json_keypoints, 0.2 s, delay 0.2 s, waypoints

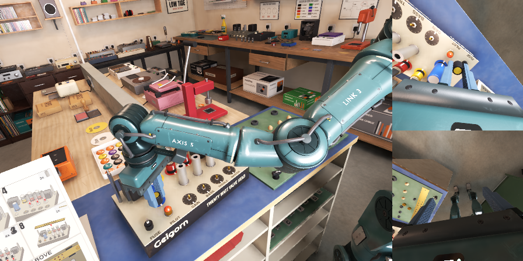R 480 -11 324, 0 0 -100, 0 -100 0, 110. L -153 735 148, 2 -2 -100, -97 22 -2, 22. Base. Camera -475 520 542, 82 24 -52, 21 -97 -12
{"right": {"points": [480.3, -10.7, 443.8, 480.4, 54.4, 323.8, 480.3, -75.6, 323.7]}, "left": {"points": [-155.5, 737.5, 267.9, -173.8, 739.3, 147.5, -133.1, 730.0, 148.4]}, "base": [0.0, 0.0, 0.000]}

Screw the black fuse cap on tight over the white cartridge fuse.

{"right": {"points": [480.7, -10.4, 443.8, 480.7, 54.6, 323.8, 480.6, -75.4, 323.8]}, "left": {"points": [-177.9, 761.5, 231.6, -191.6, 763.2, 111.4, -161.3, 758.8, 111.8]}, "base": [0.9, 0.0, -0.001]}
